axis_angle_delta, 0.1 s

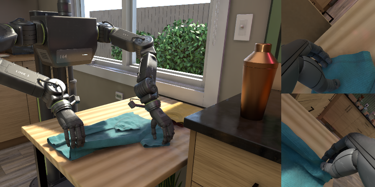R 524 -242 53, 21 0 -98, 98 -4 21, 0, tips 14 36 103, 18 49 106, 4 47 105, -11 42 103, -23 44 92. L 650 27 16, -1 0 -100, -100 4 1, 34, tips 12 -16 104, 17 -62 105, 3 -63 105, -11 -63 102, -23 -65 92. Base. Camera 1117 -579 421, -66 70 -28, 72 69 2

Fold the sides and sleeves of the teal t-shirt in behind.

right position: 0.0 0.0 0.0; rotation: -0.33 0.89 0.31 0.1; thumb: 0.1 1.2 -0.5; index: -0.1 -1.1 -0.4; middle: 0.0 -0.4 -0.2; ring: 0.0 0.0 0.0; little: 0.0 0.0 0.0
left position: 0.0 0.0 -0.3; gripper: 3.3; thumb: 0.0 0.0 0.0; index: 0.0 0.0 0.0; middle: 0.0 0.0 0.0; ring: 0.0 0.0 0.0; little: 0.0 0.0 0.0
base: 0.0 0.0 0.0
